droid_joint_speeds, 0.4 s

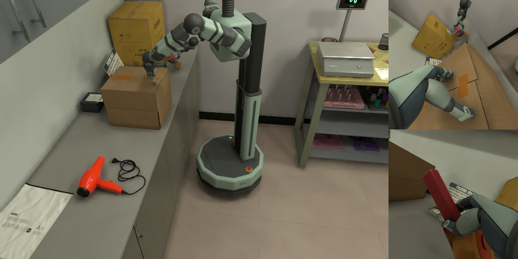R joints 82 109 27 128 -42 -3 -97, 315 -346 944, 50 41 -76, 86 -23 45, 15, tips 14 25 104, 19 54 105, 5 51 105, -11 48 102. L joints 128 12 18 90 -23 -38 -76, 507 57 1063, 0 -3 -100, 4 100 -3, 81, tips 13 10 102, 18 -89 104, 3 -90 105, -11 -90 102. Torso joints 823. Base. Camera 653 1513 1895, -19 -74 -64, -96 28 -4

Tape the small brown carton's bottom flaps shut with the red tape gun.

[0.36, 0.28, -0.53, -0.28, -0.49, -0.79, 0.42, 1.00, 0.000, 0.000, 0.000, 0.000, 0.000, 0.000, 0.000, 0.000, 0.000, 0.000, 0.000, 0.000, 0.00, 0.00, 0.00, 0.00, 0.00, 0.00, 0.00, 0.12, 0.000, 0.000, 0.000, 0.000, 0.000, 0.000, 0.000, 0.001, 0.002, 0.000, 0.000, 0.000, 0.000, 0.000, 0.000, 0.000]
